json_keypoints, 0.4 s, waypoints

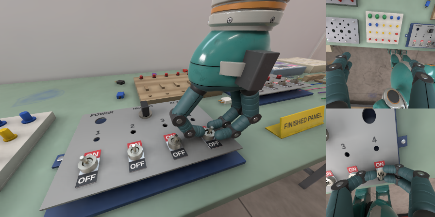R 304 -141 39, 1 0 -100, -15 -99 -1, 11, tips 0 -16 129, 12 12 130, -12 14 131. L 306 315 391, 0 0 -100, 0 -100 0, 126, tips 0 75 145, 12 -74 147, -12 -74 147. Base. Head -18 33. Camera 193 -27 183, 80 -26 -55, -30 -95 0
{"right": {"points": [303.7, -141.1, 158.5, 306.8, -125.0, 38.6, 301.9, -156.0, 38.4], "thumb": [0.0, -15.5, 129.4], "index": [11.5, 12.4, 130.5], "middle": [-11.5, 13.6, 130.9]}, "left": {"points": [305.6, 315.0, 510.8, 306.0, 242.1, 390.7, 306.2, 388.2, 390.9], "thumb": [0.0, 75.1, 145.4], "index": [11.5, -74.1, 146.5], "middle": [-11.5, -74.1, 146.5]}, "base": [0.0, 0.0, 0.000], "head": [-0.309, 0.577]}

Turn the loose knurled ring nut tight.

{"right": {"points": [303.3, -141.6, 158.0, 311.3, -134.5, 38.0, 297.2, -148.6, 37.9], "thumb": [0.0, -11.3, 127.5], "index": [11.5, 9.7, 129.5], "middle": [-11.5, 10.4, 129.8]}, "left": {"points": [305.7, 314.8, 511.0, 306.0, 241.9, 390.9, 306.2, 388.0, 391.1]}, "head": [-0.309, 0.574]}
